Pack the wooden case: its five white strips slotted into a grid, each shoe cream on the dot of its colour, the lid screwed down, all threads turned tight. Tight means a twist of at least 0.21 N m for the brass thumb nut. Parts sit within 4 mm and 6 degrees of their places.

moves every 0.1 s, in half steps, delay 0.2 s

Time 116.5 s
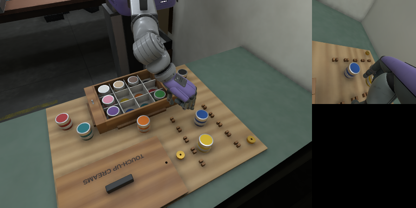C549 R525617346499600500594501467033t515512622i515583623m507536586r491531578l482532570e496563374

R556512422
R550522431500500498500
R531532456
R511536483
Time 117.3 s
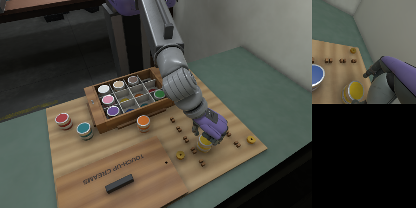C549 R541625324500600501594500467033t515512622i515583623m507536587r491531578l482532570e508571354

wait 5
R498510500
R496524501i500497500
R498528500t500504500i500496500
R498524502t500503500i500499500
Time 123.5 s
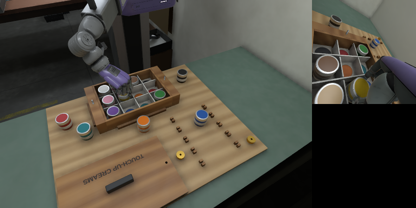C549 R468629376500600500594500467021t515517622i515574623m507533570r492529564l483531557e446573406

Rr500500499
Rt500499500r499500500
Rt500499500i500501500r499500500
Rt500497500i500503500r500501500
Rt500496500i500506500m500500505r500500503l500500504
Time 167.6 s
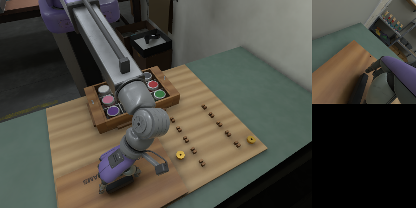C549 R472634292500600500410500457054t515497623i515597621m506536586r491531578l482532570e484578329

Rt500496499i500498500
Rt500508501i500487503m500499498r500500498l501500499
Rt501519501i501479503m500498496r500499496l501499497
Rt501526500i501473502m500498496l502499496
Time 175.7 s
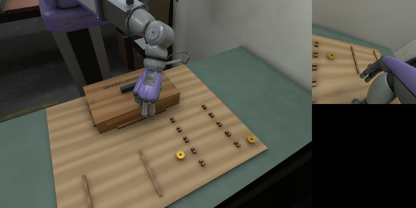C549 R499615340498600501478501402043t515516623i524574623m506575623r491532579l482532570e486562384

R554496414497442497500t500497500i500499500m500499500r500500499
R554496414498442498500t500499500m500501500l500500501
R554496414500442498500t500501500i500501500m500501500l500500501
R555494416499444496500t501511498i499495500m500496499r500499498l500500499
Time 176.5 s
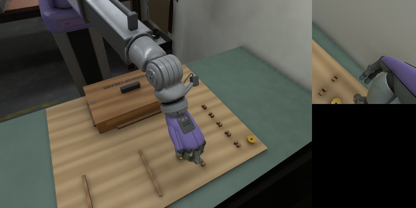C549 R523615303499600500559501419032t515524622i523571623m506571623r491531578l482532570e491562342

R508496488
hold
R498498500500500498500
R498498500
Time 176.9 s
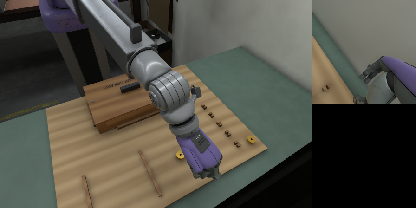C549 R527615297499600500570501428036t515522622i523573623m506573623r491532578l481532571e492562335

hold
B496500500
B485501500
B470502500
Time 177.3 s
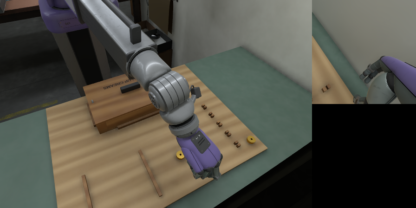C549 R527615297500600500570500428036t515522622i523573623m506573623r491532578l481532571e491562336

B459502500
B458502500
B467502500
B483501500
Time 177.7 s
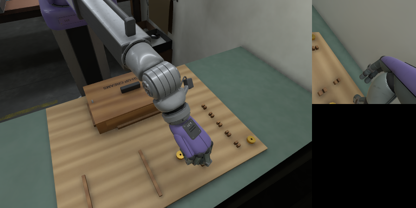C549 R522614310500600500570500428036t515522622i523573623m506573623r491532578l481532571e485562351

hold
hold
hold
hold
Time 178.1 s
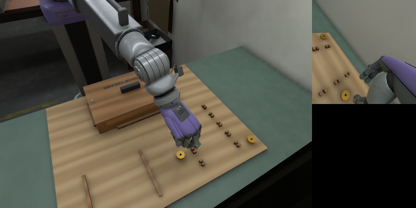C549 R519615316500600500570500428036t515522622i523573623m506573623r491532578l481532571e484562354

R497512503
R496532501
R498542500
R498544502
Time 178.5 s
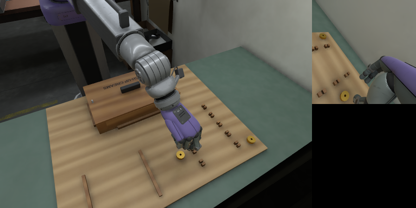C549 R519617316500600500570500428036t515522622i523573623m506573623r491532578l481532571e483565354

R497546503
R496546501
R496544501
R497544503t500502500i500498500m500499500
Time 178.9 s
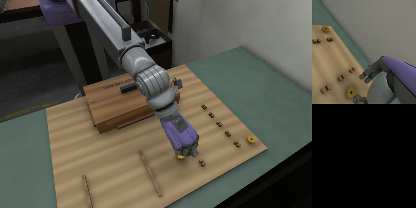C549 R519628316500600500570500428036t515522622i523573623m506573623r491532578l481532571e483574354

R498538500i500499500l501500500
R498534500t500507499i500497500m500497500r500499498l501500498
R496518501t500502500r500499500l501501500
Rt500504500i500495500m500496500
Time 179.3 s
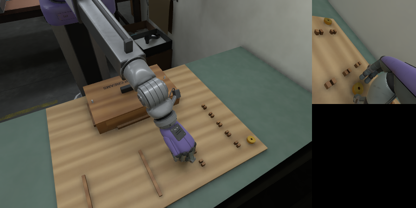C549 R519637316500600500570500428033t515524622i523572623m506572623r491532578l482532570e484582354

Rt500503500i500495500m500496500r500500501
Ri500495500m500496500l500500501
Rt500504500i500494499m500496500
Rt500499500i500500499m500496500
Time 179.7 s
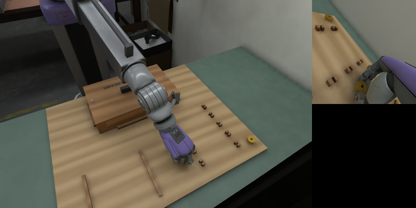C549 R519639316500600500570500428024t515528622i524567623m506567623r491531579l482533570e483583354

Ri500501500m500495500r500500499
Rt500504499i500498500m500499500
Rt501512497i499494499m500498498r500499497l501500498
R498494502t501511497r500499496l502499496
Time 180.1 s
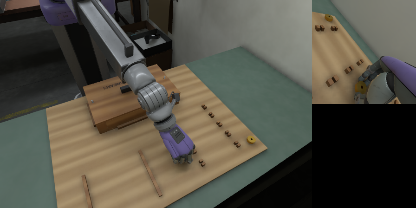C549 R519639316500600500570500428023t515527622i524566623m506564623r491531579l482532571e483583354

R498474502t501508498i499496499r500499496
R498448500t501508498i499494499m500496499r500499496l502499496
R498418500t501510497r500499496l501499496
R497400505500498498500r500499496l501499496
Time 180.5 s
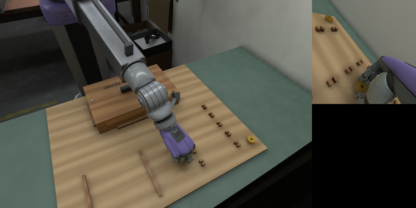C549 R519636316500600500570500428021t515529622i524566623m506565622r491530575l483531567e483578354

R496404526500482498500t501512496i499493498m500495498r500499496l501499496
R493422549500462500500t501513496i499492498m500494498r500499496l501500496
R489456570500444500500t502514495i499491498r500499496
R487484585500432500500r500499496
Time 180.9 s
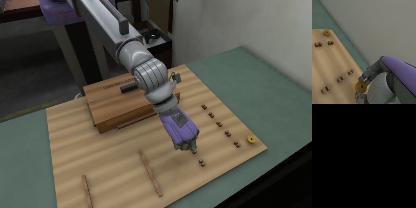C549 R519617320500600500576500435020t515530622i524565623m506564622r492529571l484530561e480562357

R485498594502428500500r500500496l500501498
R485500596502426500500t502513496r500500496
R485500596502426500500
R485502596502426500500
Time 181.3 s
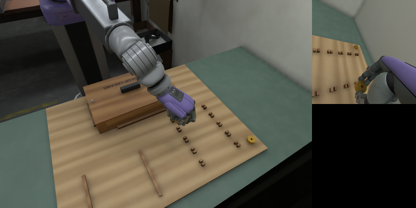C549 R516613338500600499598500478020t515530621i524565623m506564623r492528567l484531558e475560363

R485502596502426500500m500493497r500500497
R487500593502426500500
R487500593502426502500
R487502595502426502500
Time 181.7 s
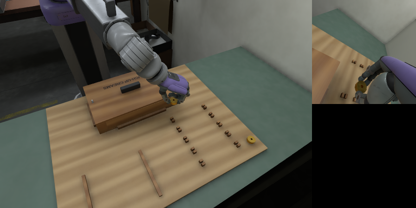C549 R514613358501600499595500532020t515530621i524565623m506564622r492528565l483531557e475560368

R485502596502426502500
R485500594502426502500
R487500593502428502500
R488502589502432502500
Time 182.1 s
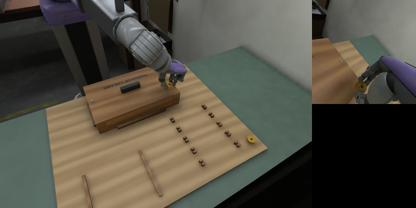C549 R512614378500600499564501577020t515530622i524565623m506564622r492528565l483531557e482560376

R490502572502444502500
R491500549502460502500
R494500526502480500500
R496500509502494500500t502512497i499492499m500496499r500501498
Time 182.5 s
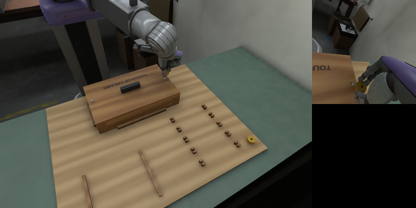C549 R510614395500600500524500597020t515530622i524565623m506564622r492528565l483531557e490561387

Rt502509498i499494499m500497499
hold
hold
R500506500t501510497
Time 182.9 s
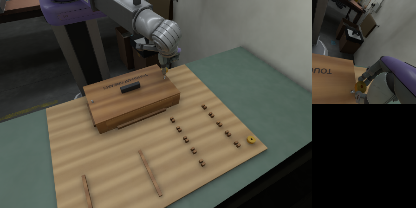C549 R509614397500600500518499598020t515529622i524565623m506564623r492529564l483531557e490561387

R500516500498500500500
R498520500
R498518500
R498512498
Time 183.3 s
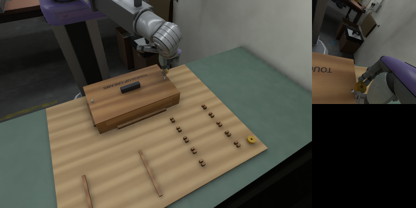C549 R510617397500600500518500598020t515529622i524565623m506564622r492529564l483531557e491564387

R498508498
R496506501
R496506501
R498506500t502512496i499493498m500496498
